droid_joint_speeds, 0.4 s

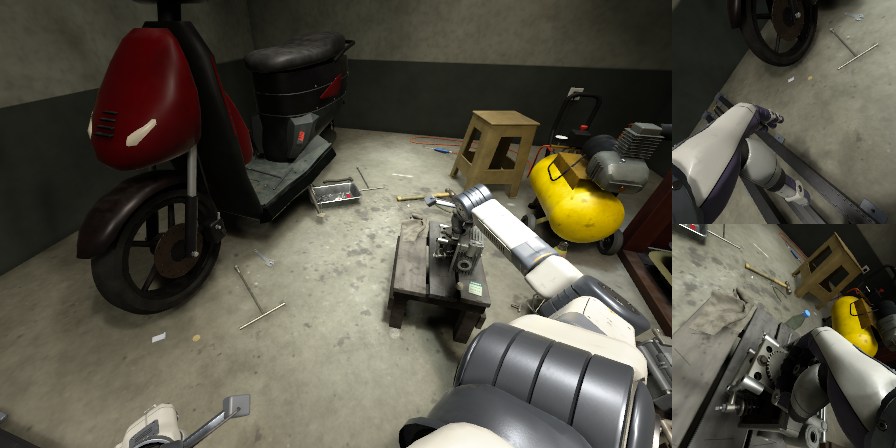R joints -21 62 36 75 34 -62 41, 353 -812 339, -1 -9 -100, 41 -91 7, 1, tips 18 33 106, 19 55 108, 6 43 74, -10 40 66, -21 39 59. L joints 2 -6 -42 131 -28 -105 27, 382 11 347, 0 0 -100, -100 0 0, 96, tips 15 12 123, 21 -106 124, 4 -106 125, -13 -107 122, -28 -104 102. Torso joints 160. Base. Camera 113 -61 887, 58 -56 -59, -69 -72 0

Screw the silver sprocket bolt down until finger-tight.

[0.30, 0.04, -0.32, -0.03, -0.37, -0.41, 0.83, 1.00, -0.001, 0.000, -0.001, -0.001, 0.000, 0.001, 0.000, 0.000, -0.013, 0.000, -0.001, -0.013, 0.002, 0.003, -0.009, 0.00, 0.00, 0.00, 0.00, 0.00, 0.00, 0.00, 0.00, 0.000, 0.000, 0.000, 0.000, 0.000, 0.000, 0.000, 0.000, 0.000, 0.000, 0.000, 0.000, 0.000, 0.000, 0.000, 0.000, 0.000, 0.000, 0.000]
